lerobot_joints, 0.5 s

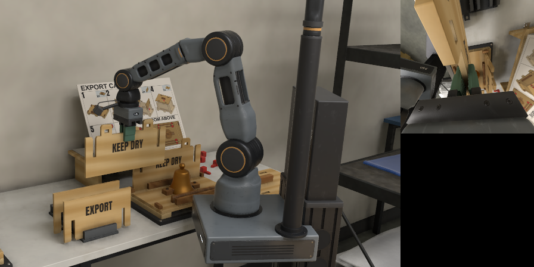R joints 34 8 111 0 61 -65, 386 -218 274, 1 0 -100, 52 -86 1, 9. Torso joints 519. Base. Camera 404 1455 748, -15 -95 -26, -99 14 5
{"j1.pos": 33.7, "j2.pos": 7.5, "j3.pos": 110.7, "j4.pos": -0.1, "j5.pos": 61.4, "j6.pos": -64.8, "grip.pos": 9, "t1.pos": 519.0, "forward.pos": 0.0, "left.pos": 0.0, "turn_left.pos": 0.0}

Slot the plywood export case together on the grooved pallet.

{"j1.pos": 50.6, "j2.pos": -7.0, "j3.pos": 125.7, "j4.pos": -0.2, "j5.pos": 61.2, "j6.pos": -81.6, "grip.pos": 0, "t1.pos": 519.1, "forward.pos": 0.2, "left.pos": 0.0, "turn_left.pos": 0.0}
